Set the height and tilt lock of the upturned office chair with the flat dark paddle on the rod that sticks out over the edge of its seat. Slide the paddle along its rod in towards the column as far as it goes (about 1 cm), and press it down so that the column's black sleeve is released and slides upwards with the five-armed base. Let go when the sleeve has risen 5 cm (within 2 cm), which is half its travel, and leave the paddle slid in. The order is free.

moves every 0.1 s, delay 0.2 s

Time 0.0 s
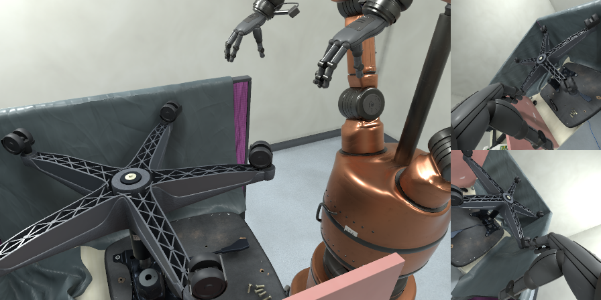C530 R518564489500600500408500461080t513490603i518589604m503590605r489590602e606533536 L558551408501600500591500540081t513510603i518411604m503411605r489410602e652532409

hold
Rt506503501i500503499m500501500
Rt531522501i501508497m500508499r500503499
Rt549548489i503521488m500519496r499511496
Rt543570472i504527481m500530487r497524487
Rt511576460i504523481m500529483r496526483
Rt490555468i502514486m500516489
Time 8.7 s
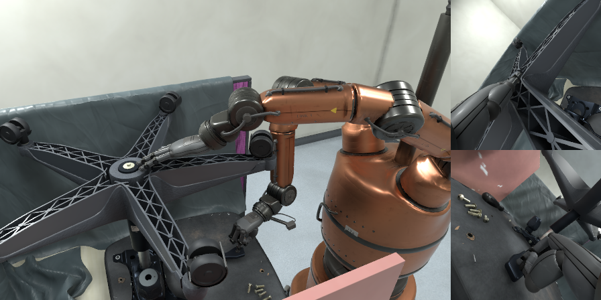C530 R512687425462588470431452446000t518537567i515539604m505537562r491533556e550586474 L479605405483599500599517501026t547413563i522379581m503369582r485378582e587568408

R506470506 L502492501i500499499m501510510
R518479515 L504486501i500500499m501510510
R526484520i499500500 L507481501m500510509
R528488519 L510482501i500501500m500504504
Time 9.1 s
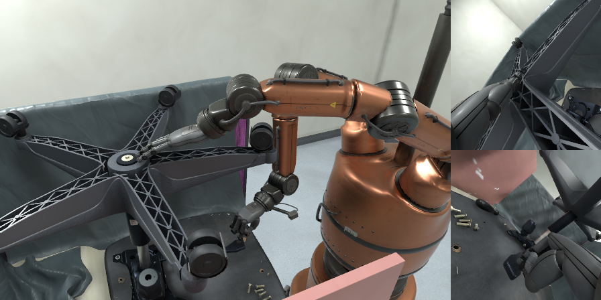C530 R516677428463588471430453446000t518537567i515541605m505537562r491533556e553575478 L479600405485599500599515501023t547413563i522379581m505376589r485378582e586569410

R520493513 L508488501m499496497
R508497505500501500500 Lm499493494
Lm499494495
Li500500501m500496497
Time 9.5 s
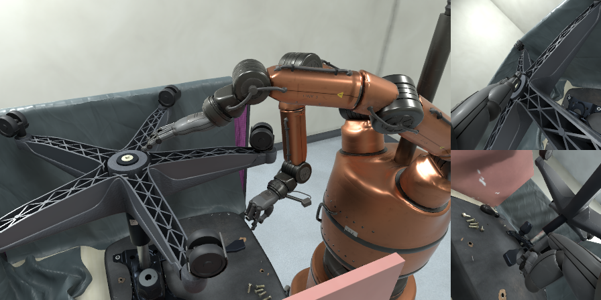C530 R524673434463588471430453446000t518537567i514540605m505537562r491533556e555571479 L482594405486599500599514501022t547413563i522380581m504376590r485378582e588566410

Lm500497498
R501500500 Lm500498498
R500499501 L501498500
R498493504 L505492500m500499498
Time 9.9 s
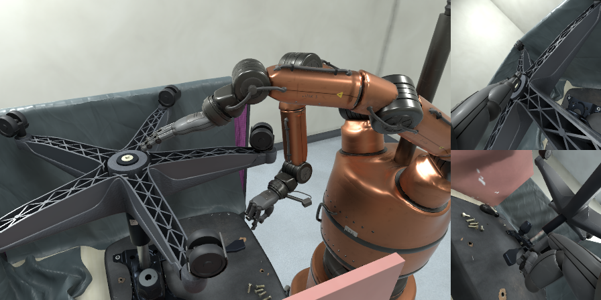C530 R524673434463588472430453447000t518537567i514541605m505537562r491533556e555571479 L482594405486599500599514500025t547413563i522380582m504371586r485378582e588566410

R496485509 L510484500i500500499m500499498
R495478512 L518477501
R494473515 L524474501
R492468517 L530473500
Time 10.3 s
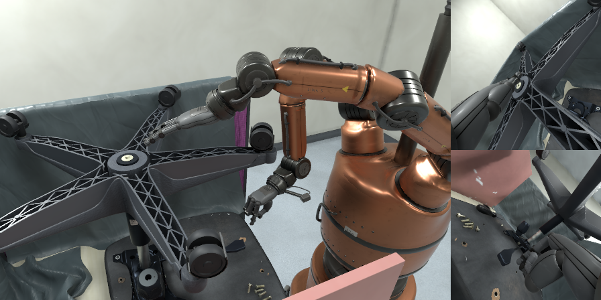C530 R522668437463588472430453447000t518537567i514541605m505537562r491533556e556565484 L486589405486599500599514501024t547413563i522380582m504373589r485378582e592561409

R492467518 L534475500
R492470517 L533479500i500500501
R493475515 L529484500
R495481511 L522489500
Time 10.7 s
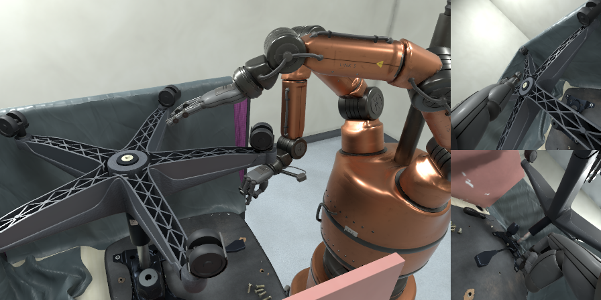C530 R519654445463588471430453447000t518537567i514541605m505537562r491533556e562553496 L500578405486599500599514500024t547413563i522380581m504374589r485378582e606549406

R497486507 L515493500
R498493504 L508496500
Li500500499
hold
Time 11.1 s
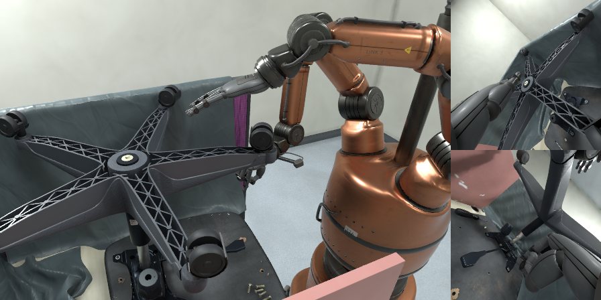C530 R517648448463588471430453447000t518537567i514541605m505537562r491533556e565549502 L507574405486599500599514501024t547413563i522380582m504374589r485378582e613544405

hold
hold
hold
hold
Li500500501
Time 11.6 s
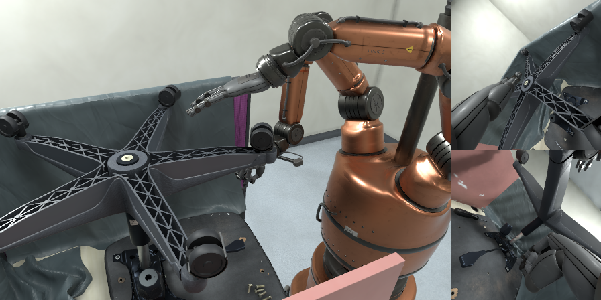C530 R517648448463588471430453447000t518537567i514541605m505537562r491533556e565549502 L507574405486599500599514500024t547413563i522380581m504374589r485378582e613544405

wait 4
Li500500499
hold
hold
hold
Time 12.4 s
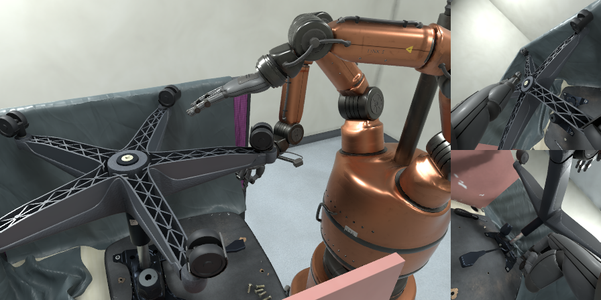C530 R517648448463588471430453447000t518537567i514541605m505537562r491533556e565549502 L507574405486599500599514500023t547413563i522380582m504374589r485378582e613544405

hold
hold
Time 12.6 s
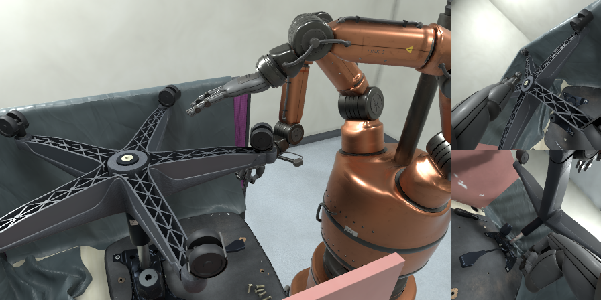C530 R517648448463588471430453447000t518537567i514541605m505537562r491533556e565549502 L507574405486599500599514500024t547413563i522380581m504374589r485378582e613544405

Li500500501
hold
hold
hold
hold
hold
Li500500499
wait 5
Li500500501
done
